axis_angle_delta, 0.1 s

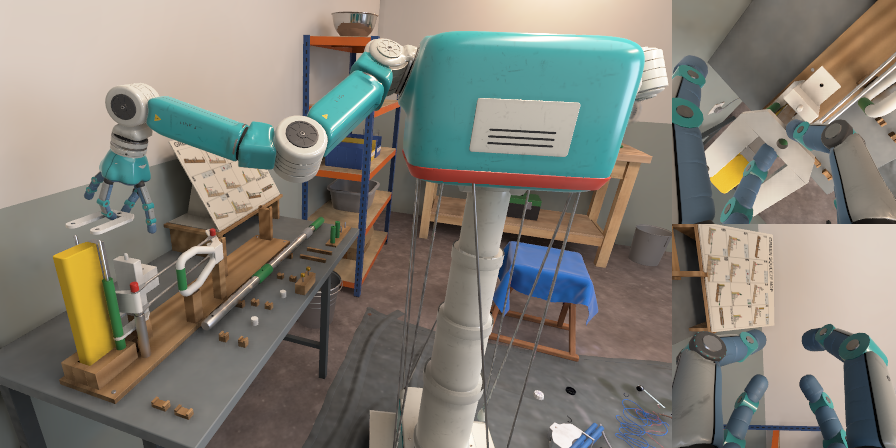R 308 125 433, 3 100 -3, 71 0 70, 42, tips 0 -28 123, 28 0 123, 0 28 123, -28 0 123. L -255 768 310, 2 31 -95, 98 -22 -4, 15, tips 0 12 123, 76 0 122, 0 -17 123, -75 0 122. Base. Camera -920 295 584, 93 7 -37, 9 -99 4

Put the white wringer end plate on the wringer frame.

right position: 0.0 0.0 0.0; gripper: 4.2; thumb: 0.0 0.0 -0.1; index: 0.0 0.0 0.0; middle: 0.0 0.0 0.0; ring: 0.0 0.0 0.0
left position: 0.0 0.1 -0.6; rotation: -0.99 0.13 0.02 1.5; gripper: 0.0; thumb: 0.0 -0.9 -0.5; index: 0.0 0.0 0.0; middle: 0.0 1.6 -0.8; ring: 0.0 0.0 0.0
